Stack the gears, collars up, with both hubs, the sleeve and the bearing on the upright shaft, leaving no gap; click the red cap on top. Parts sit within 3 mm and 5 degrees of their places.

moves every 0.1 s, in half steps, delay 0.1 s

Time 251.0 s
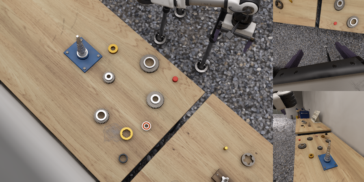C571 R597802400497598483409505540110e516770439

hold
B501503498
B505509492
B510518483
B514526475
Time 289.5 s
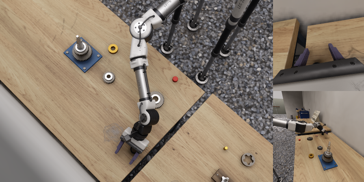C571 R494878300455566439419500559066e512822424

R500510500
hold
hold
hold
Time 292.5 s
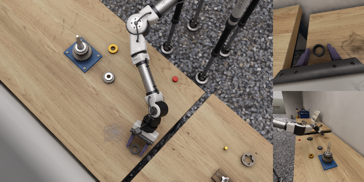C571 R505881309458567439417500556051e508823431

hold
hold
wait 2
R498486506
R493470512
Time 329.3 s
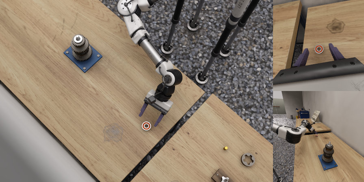C571 R520869339460571441417500556068e499826453

R489550481
R493546488
R496536494500500500462
R498522498
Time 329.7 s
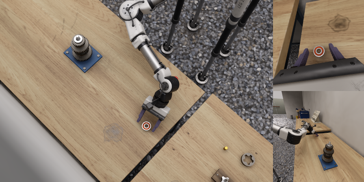C571 R518878335461571442417500556068e501830451

R500512500
hold
hold
hold
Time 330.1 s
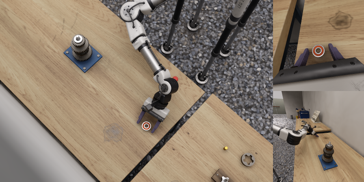C571 R518881335460571442417500556052e502831451

hold
hold
hold
R496484504
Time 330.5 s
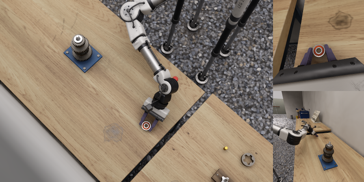C571 R518881335461571442417500556041e501831451

R491468509
R481450523
R467440540
R453434555500504500500
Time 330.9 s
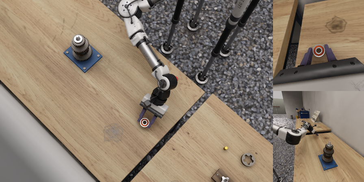C571 R515874338461571442417500556041e499828454

R444436565500508500500
R442438569500510500500
R440442570500510500500
R437446572500512500500
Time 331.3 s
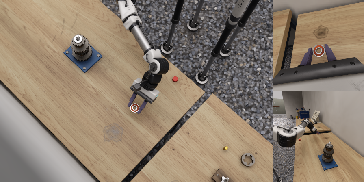C571 R503860352457571444420500560041e494821468

R437448574500514500500
R435450576500514500500
R435450576500516500500
R435452578500516500500
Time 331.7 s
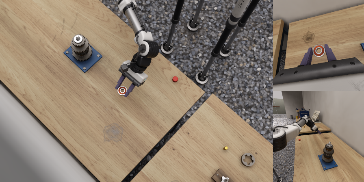C571 R487848371451571449428500569041e492814488

R435454578500516500500
R433456578500516500500
R435458578500516500500
R435458580500514502500
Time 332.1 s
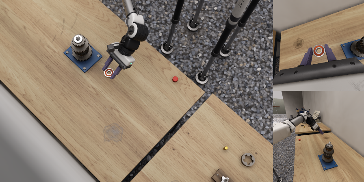C571 R475839385446571454435500576041e494810500

R433460580500514502500
R433462580500514500500
R433464580500512500500
R433468582500510500500
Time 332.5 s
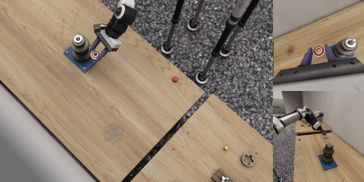C571 R461831402442571460443500582041e498806514

R433474582500510500500
R439482572
R450494561
R463506546
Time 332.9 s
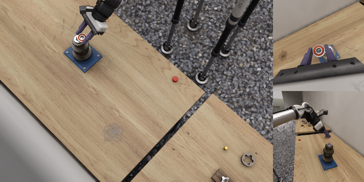C571 R447826419440571463448500585041e504804526

R474514530
R487518515
R496514506
R500508502
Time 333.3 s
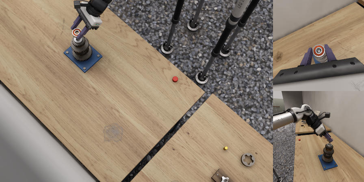C571 R442829424440571463448500585041e507807530

R500504500
hold
hold
hold
R498508496
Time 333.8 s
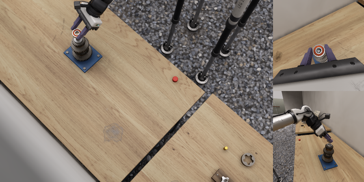C571 R442830424440571463448500585041e507807530

R498518492
R498524492
R500526496
R500526500
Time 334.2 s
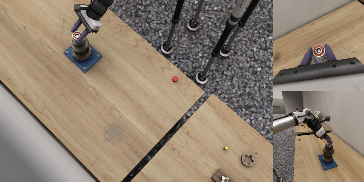C571 R442834423440571463448500585041e507809529

R500522502
R500518500
R500512500
R500506500
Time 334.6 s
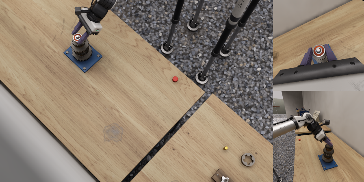C571 R442839423440571463448500585041e508812530

hold
hold
R500502500502500500519
R500500500
hold
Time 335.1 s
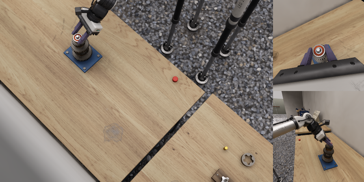C571 R442839423440571463448500585041e508812530

R500498500
hold
hold
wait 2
R514494505
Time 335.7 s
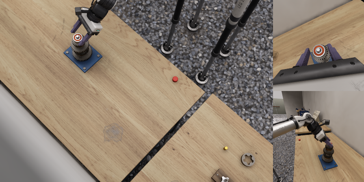C571 R442838423440571463448499585060e508812530

R532490508
R552486499
R569486486
R582490467500502500500
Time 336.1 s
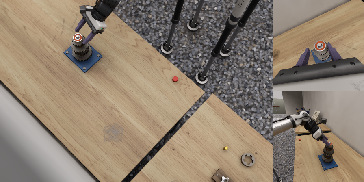C571 R448837424440571463448499585060e509811532

R589496453
R590502445500502498500
R588506443500504496500
R588510441
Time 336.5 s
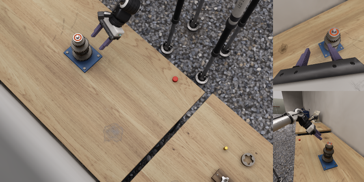C571 R467835415439571464449500586060e505811526

R588514443502504498500
R590516445502506498500
R591518450502506498500
R593522454502506496500
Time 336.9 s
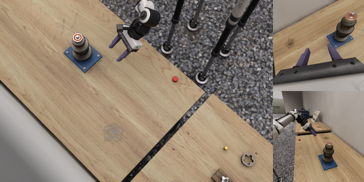C571 R486838403439572467452500588060e497811509

R593524458502506496497e474490400
R595528462500506496500e478452394
R596528468500506498500e483430391
R598530474502506496500e493424381
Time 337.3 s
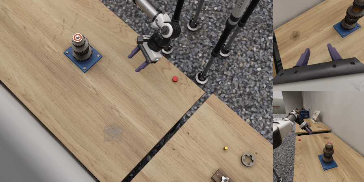C571 R506843394439573470456500590060e491807487

R597534480502506496496e506428376
R597538486502506496500e520436371
R599538492500506496500e530442374
R598540500500504496500e544448374
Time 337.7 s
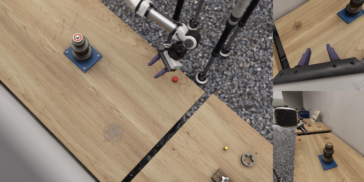C571 R527850390438574474460499592053e492792461

R596544506502504498500e552456375
R583542511e559464387
R567540512500502498500e558472409
R549536513e548478433
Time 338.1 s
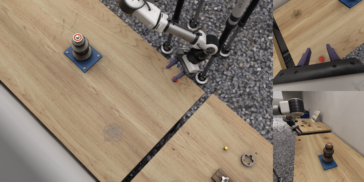C571 R546859391438575476463499593053e503782434

R535530510e539484450
R522524507e530488466
R512518503e519490479
R504510502e506496492
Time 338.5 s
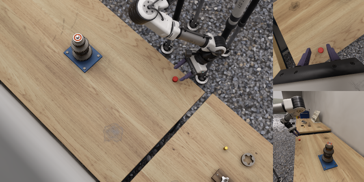C571 R555866393439575476463500593053e512779422

R502506500e500500498
hold
hold
hold
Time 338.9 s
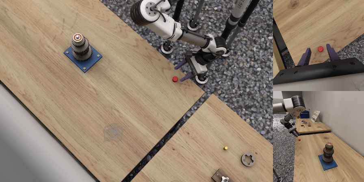C571 R555867393439575476463500593053e513778421

R492514500
R486528497
R482544495
R484552495
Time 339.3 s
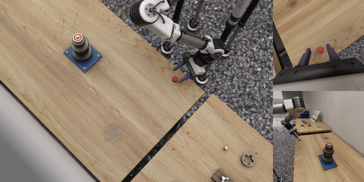C571 R553871393439575476463500593053e513780421

R490546497
R496534500502500500461
R498522500
R498512500
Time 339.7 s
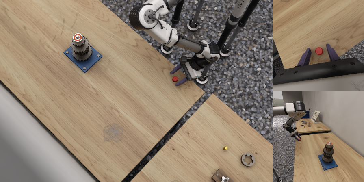C571 R551880392439575477463499593053e512786420

hold
R500500500
hold
hold
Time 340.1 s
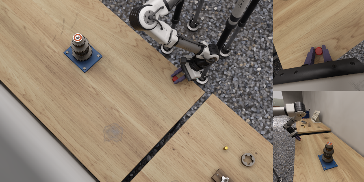C571 R551881392439575476463499593025e512787420

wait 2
R496484500
R486468499
R466452498e480444539
R448442497e472428558
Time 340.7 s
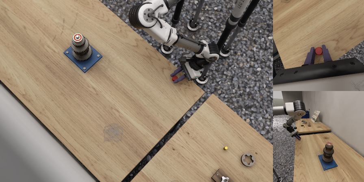C571 R550878392439575476463499593025e511784422

R428438500e456440589
R416438501498500500500e443460617
R408440504e444478631
R405442506e452492635
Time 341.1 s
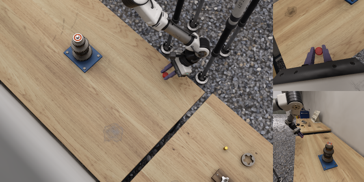C571 R536865392439576476463499593025e502772440

R403444510e464498634
R403446512e474508631
R403450516e489496622
R403452520e497498614
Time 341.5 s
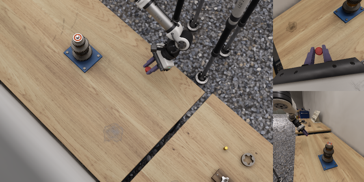C571 R515853394439576476463500593025e494772469

R402452522e503502606
R404454524e510498597
R404456528
R404456532
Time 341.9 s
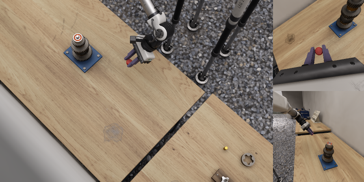C571 R494843399439576476463500593025e495771492

R404458534e519504575
R404460536e516524571
R405462540
R405464544
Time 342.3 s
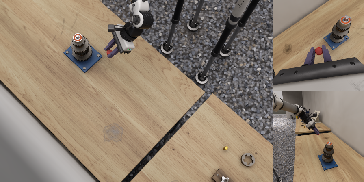C571 R474834406440576476463500593025e499771508

R407468546
R409474548
R419486547
R433496544
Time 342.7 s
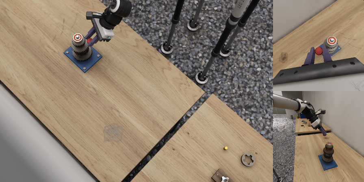C571 R454827415440576476463500593025e504772519

R452506533e509506519
R467514522
R483518513500502502500
R494514506
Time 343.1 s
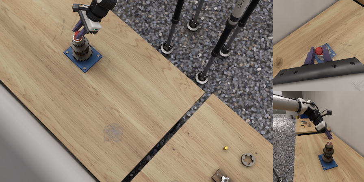C571 R442828422440576476463500593025e505774523

R498508502
R500504500
hold
hold
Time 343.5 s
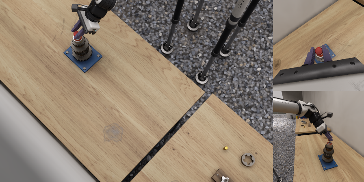C571 R441830423439575476464500593025e505776523

hold
R500508500
R500516502
R500518502
R500518500
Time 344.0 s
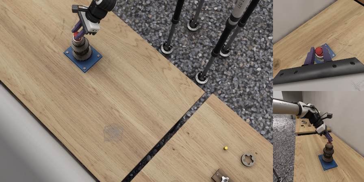C571 R441831423439575477464500593025e505777523

R500518500
R500518498
R502518498
R502520498
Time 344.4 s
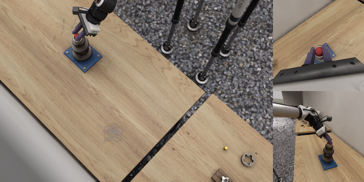C571 R441835423438575477464499593025e504779523

R502524500
R500528500
hold
R500522498
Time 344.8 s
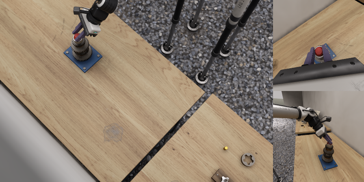C571 R441836424438574476464500593025e504780524

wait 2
R500516498
R500510498
R500504498
R500498498
R500496498
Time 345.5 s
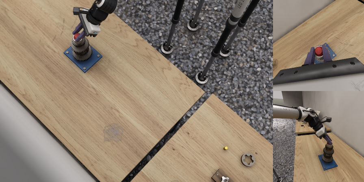C571 R441836424438575476464500593024e504780524

hold
hold
R500498498500498500520
R500500500
R500502500
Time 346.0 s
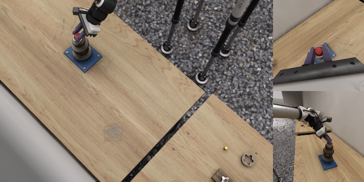C571 R441836424439575476463500593024e504779524

hold
hold
hold
hold
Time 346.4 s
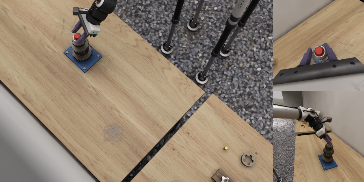C571 R441836424439575476463500593044e504780524

hold
R500484500
R504466502500500500503
R514444507e514462505
R525428510500500500531e523452515
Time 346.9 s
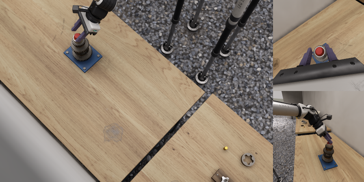C571 R442831424439575476463500593044e505778524

R543422517e531450522
R557426522500500500525e536458530
R555442521e528486530
R545462517e515512523
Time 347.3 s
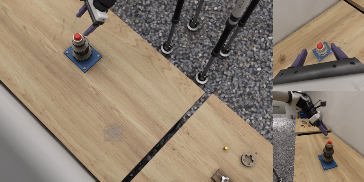C571 R452815428439575476463499593080e511768529

R529480512e507514514
R516490507
R508496502
R502498500
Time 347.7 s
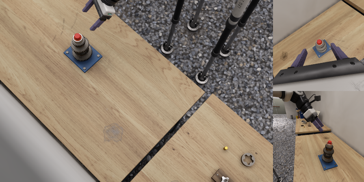C571 R458811430439575476463500593080e514769533

hold
hold
hold
hold
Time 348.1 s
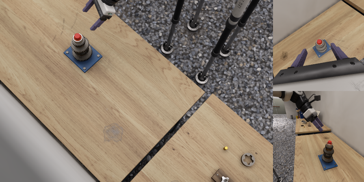C571 R458811430439575476463500593080e514769533

hold
hold
hold
hold
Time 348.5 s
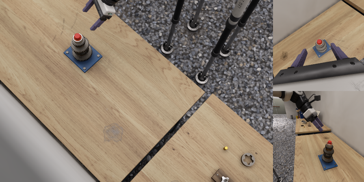C571 R458811430439575476463500593080e514769533

done
